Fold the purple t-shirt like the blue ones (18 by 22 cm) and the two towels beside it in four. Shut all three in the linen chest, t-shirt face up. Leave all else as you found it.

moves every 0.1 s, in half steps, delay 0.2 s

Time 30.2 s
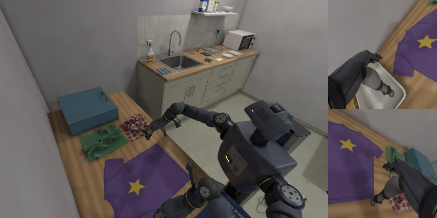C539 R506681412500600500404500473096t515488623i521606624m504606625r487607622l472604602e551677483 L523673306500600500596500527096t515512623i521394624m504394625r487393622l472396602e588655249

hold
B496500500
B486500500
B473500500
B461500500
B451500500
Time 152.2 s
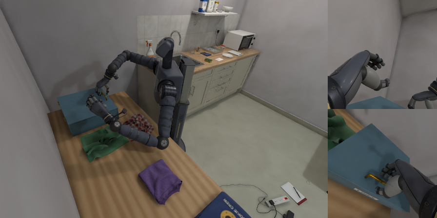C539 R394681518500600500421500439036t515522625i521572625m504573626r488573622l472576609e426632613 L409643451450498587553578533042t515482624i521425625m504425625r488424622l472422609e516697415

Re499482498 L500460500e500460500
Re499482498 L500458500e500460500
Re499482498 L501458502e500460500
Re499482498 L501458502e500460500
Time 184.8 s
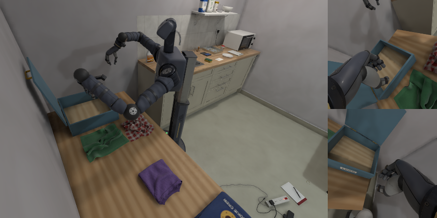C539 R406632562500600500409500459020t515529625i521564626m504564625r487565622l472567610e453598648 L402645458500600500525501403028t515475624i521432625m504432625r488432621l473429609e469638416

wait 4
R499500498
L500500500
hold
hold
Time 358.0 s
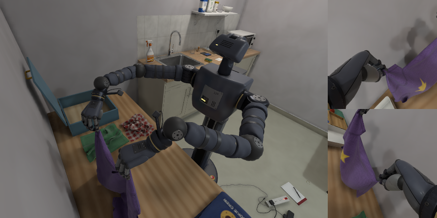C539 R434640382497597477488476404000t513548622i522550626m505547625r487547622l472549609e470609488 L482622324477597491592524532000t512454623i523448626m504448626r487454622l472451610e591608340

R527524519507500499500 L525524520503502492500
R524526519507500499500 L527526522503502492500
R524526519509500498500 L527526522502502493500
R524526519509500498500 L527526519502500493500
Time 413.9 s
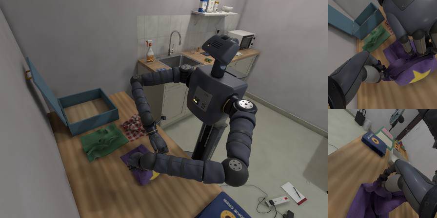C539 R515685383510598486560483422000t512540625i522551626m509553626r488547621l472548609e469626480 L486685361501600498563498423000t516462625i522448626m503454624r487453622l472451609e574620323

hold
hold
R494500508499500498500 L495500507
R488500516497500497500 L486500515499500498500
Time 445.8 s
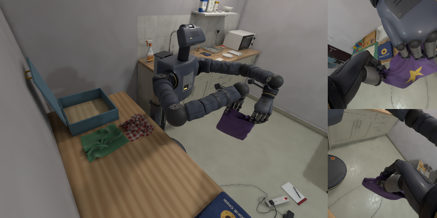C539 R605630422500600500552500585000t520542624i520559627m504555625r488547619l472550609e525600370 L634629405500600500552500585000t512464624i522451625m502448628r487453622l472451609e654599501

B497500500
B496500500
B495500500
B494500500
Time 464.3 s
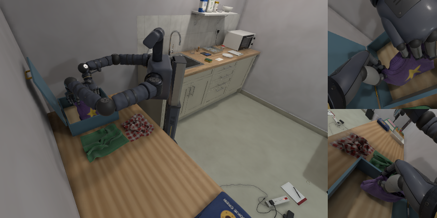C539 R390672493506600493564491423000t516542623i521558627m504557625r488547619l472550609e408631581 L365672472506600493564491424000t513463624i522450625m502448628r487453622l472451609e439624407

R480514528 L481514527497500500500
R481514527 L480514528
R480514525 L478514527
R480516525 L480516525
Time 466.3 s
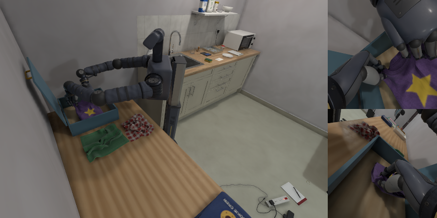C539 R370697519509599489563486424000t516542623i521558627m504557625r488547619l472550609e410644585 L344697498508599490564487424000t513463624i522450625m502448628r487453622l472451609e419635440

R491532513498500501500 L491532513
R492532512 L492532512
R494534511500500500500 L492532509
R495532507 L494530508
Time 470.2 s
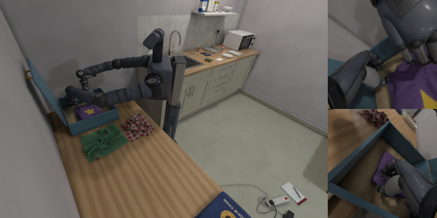C539 R362703529498600502564503423025t515527625i521567625m504567626r487568622l473570609e410643585 L337703508497600502564504423027t515474624i521432625m504433625r487432622l472430609e419644446

hold
hold
hold
R500488497 L502488496
R503474495 L505472493499500498500e500480487
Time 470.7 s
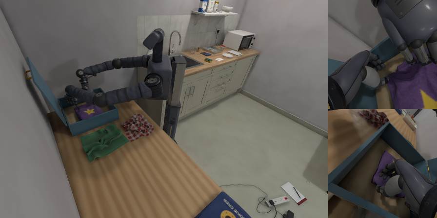C539 R362703529498600502564503423026t515526625i521567625m504567625r487568622l473570609e410642585 L337702508497600502564504423027t515474624i521432625m504433625r487432622l472430609e419643446

R506456492499502498500 L509456489e500470479
R509446492497504497500 L515448487499500498500e501468473
R509444492496504498500 L517446483497500497500e504466470
R509446492497504500500 L518446481497500497500e504464470
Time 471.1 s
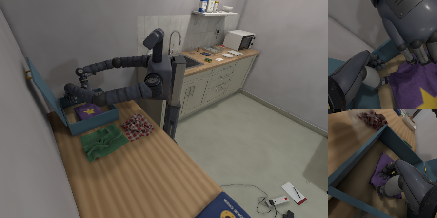C539 R363696528499600501563502422026t515526625i521567625m504567625r487568622l473570609e409639587 L338695506498600502564503423027t515474624i521432625m504433625r487432622l472430609e419638441

R511448491499508498500 L519448479
R511450491499514498500e501476523 L522450476499500498500
R512452492499520498500e503472531 L529452475
R515456495499522498500 L533454474
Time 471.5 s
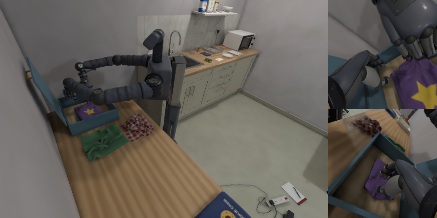C539 R365685526500600500560500420026t515526625i521567625m504567625r487568622l473570609e409636591 L342685502499600500564501423027t515474624i521432625m504433625r487432622l472430609e420632436

R517458498500522500500 L535458473
R518458500500520500500 L534458476
R521462503499520498500 L539462474
R521466506500520500500 L540466473
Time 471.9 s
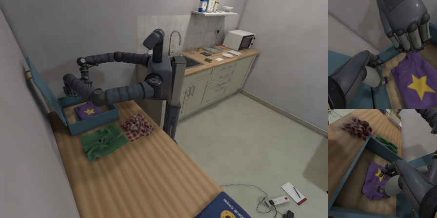C539 R368675525500600499547500411026t515526625i521567625m504567625r487568622l473570609e410630598 L348675496499600500564500423027t515474624i521432625m504433625r487432622l472430609e424627426

R521468506500520500500 L543468473
R522470504500520500500 L545470472
R524474506500518500500 L546474471
R523476509499516498500 L546476471
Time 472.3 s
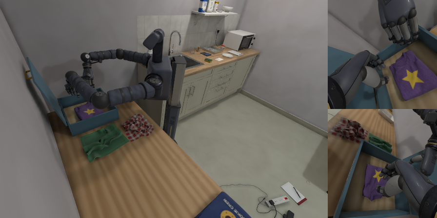C539 R373667526500600499530499405026t515526625i521567625m504567625r487568622l473570609e414626608 L359666489499600500564500423027t515474624i521432625m504433625r487432622l472430609e432622414

R521480509499516498500 L543480476
R519484507500514500500 L537484479e529490469
R514490507500510500500 L528490484e523490478
R510494505500506500500 L519494489e514492488
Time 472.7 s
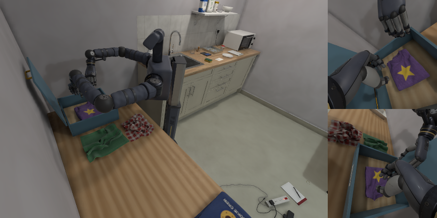C539 R378662527500600499518499402026t515526625i521567625m504567625r487568622l473570609e417623615 L368661484499600500564500423027t515474624i521432625m504433625r487432622l472430609e439620407

L509498495
L502498499
hold
hold
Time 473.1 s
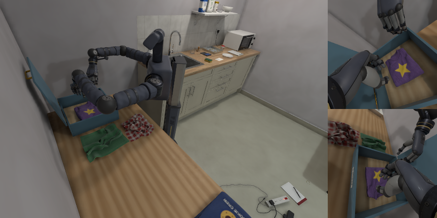C539 R380660528500600499514499401026t515526625i521567625m504567625r487568622l473570609e417623616 L372660481499600500564500423027t515474624i521432625m504433625r487432622l472430609e441620405

hold
hold
R500500500500502500500
R500500503
R500500503
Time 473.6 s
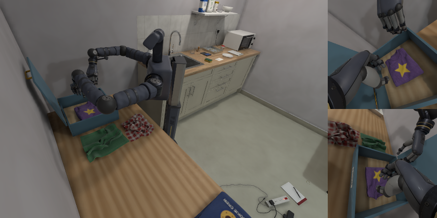C539 R380660528500600499514499401026t515526625i521567625m504567625r487568622l473570609e417623616 L372660481500600500564500423027t515474624i521432625m504433625r487432622l472430609e441620405

hold
hold
R500496500e500488500 L500496500e500496500
R500482500e500474500 L500482500e500484500
R500464500e499466498 L500466500e500470500
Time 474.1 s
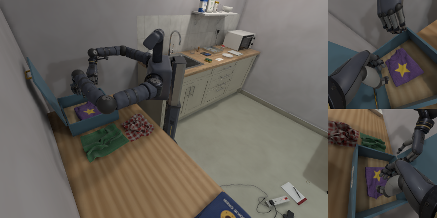C539 R380660529500600499513499401026t515526625i521567625m504567625r487568622l473570609e418623617 L372660481500600500564500423027t515474624i521432625m504433625r487432622l472430609e441620405

R502452499e499460498 L503454500e500460500
R503452500e499456498 L503450500e500456500
R501454502e499454498 L500452500e500454500
R500460500e500456500 L500460500e500456500
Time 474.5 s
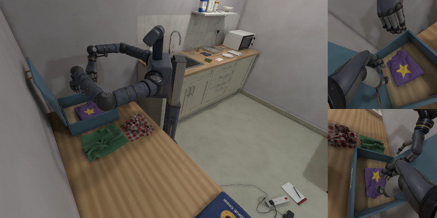C539 R380653528500600499513499401026t515526625i521567625m504567625r487568622l473570609e418616617 L372653481500600500564500423027t515474624i521432625m504433625r487432622l472430609e441614405

R500474500e500464500 L500474500e500464500
R500490500
hold
hold
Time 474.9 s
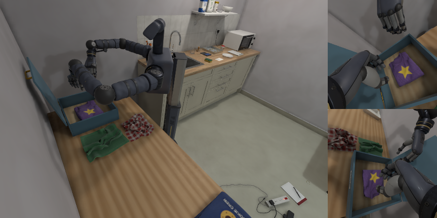C539 R380645529500600499513499401026t515526625i521567625m504567625r487568622l473570609e418607617 L372644481500600500564500423027t515474624i521432625m504433625r487432622l472430609e441604405

hold
hold
B499500501
B494500508
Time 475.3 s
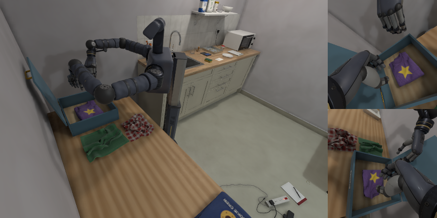C539 R380645529500600499513499401026t515526625i521567625m504567625r487568622l473570609e418606617 L372645481500600500564500423027t515474624i521432625m504433625r487432622l472430609e441604405

B486500521
B478499536
R509496495 B471499548
L509496495 B464498556
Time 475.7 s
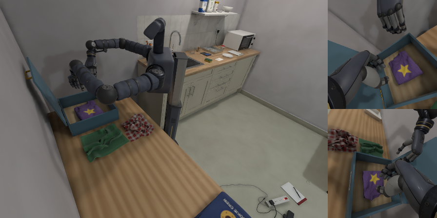C539 R383645524501600499517499402026t515526625i521567625m504567625r487568622l473570609e418606611 L377645476500600500567500426027t515474624i521432625m504433625r487432622l472430609e454604401

L506498498 B458498564
R503498500500498500500 B455497570
B454497572
L503498500 B453497572
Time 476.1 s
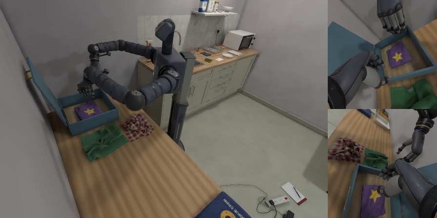C539 R399645505500600499533499405026t515526625i521567625m504567625r487568622l473570609e419606599 L401645457500600500578500438027t515474624i521432625m504433625r487432622l472430609e484604396

B454497570
B457497567
B462497559
R497500503 L496500501 B468498549
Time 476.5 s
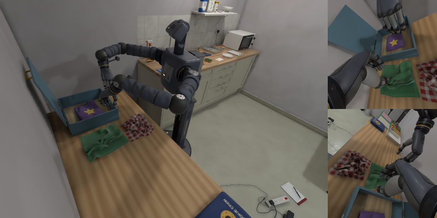C539 R427645483501600499554499416026t515526625i521567625m504567625r487568622l473570609e425606579 L439644437500600500590500457027t515474624i521432625m504433625r487432622l472430609e534604396

B475499537
L491502502 B482499526
R494502502 B490499514
R494502502500502500500
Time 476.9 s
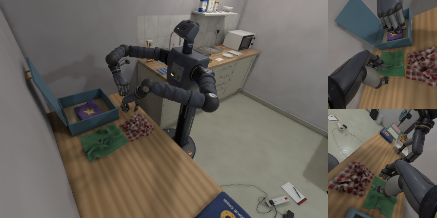C539 R449644473500600499567499425026t515526625i521567625m504567625r487568622l473570609e431606567 L469644429499600500596501472027t515474624i521432625m504433625r487432622l472430609e568604404

L496502501
hold
hold
L503498500
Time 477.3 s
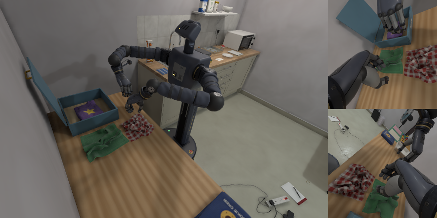C539 R452645472500600499568499426026t515526625i521567625m504567625r487568622l473570609e433606566 L472644429500600500597500474027t515474624i521432625m504433625r487432622l472430609e573604405

hold
hold
hold
R499508511500506500500t500497500i500503500m500503500r500502500l500503500 L505508506t500502500i500498500m500497500r500498500l500497500 B500500500
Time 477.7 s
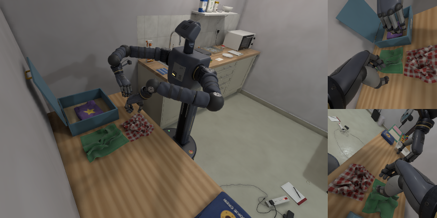C539 R452645472500600499568499426026t515526625i521567625m504567625r487568622l473570609e432606566 L473644429500600500597500474027t515474624i521432625m504433625r487432622l472430609e573604405

R500516524500514500500 L516516512
R499524538500522500500i500502500 L525524520500498500500r500498500
R497530548500528500500 L531530526
R495534552500530500500 L532534528500498500500
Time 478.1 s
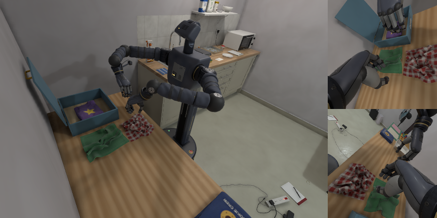C539 R452646474500600499564499423030t514525625i521569625m504569625r487569622l472572609e432607570 L474646430500600500597500474030t515475624i521431625m504431625r487431622l472428609e574605405

R495534552500530500500 L532534525
R496534551500530500500 L532534525500498500500
R495534549500530500500 L534534527
R496534551502530499500e513502560 L534534527502498499500
